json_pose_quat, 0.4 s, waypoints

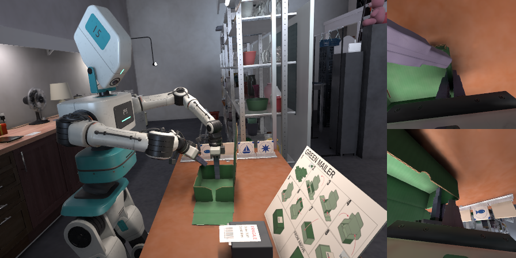R 451 165 91, 47 55 -69, -69 72 11, 0. L 514 170 18, 0 1 -100, 5 100 1, 10. Base. Camera 550 -1011 552, -11 97 -23, 99 10 -8
{"right": {"position": [0.451, 0.165, 0.091], "rotation": [0.346, -0.323, 0.860, 0.191], "gripper": 0.000}, "left": {"position": [0.514, 0.170, 0.018], "rotation": [0.000, 0.024, 1.000, 0.004], "gripper": 0.010}, "base": [0.000, 0.000, 0.000]}

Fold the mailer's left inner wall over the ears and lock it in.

{"right": {"position": [0.451, 0.156, 0.100], "rotation": [0.324, -0.329, 0.871, 0.169]}, "left": {"position": [0.515, 0.170, 0.014], "rotation": [0.003, 0.024, 1.000, 0.000], "gripper": 0.000}}
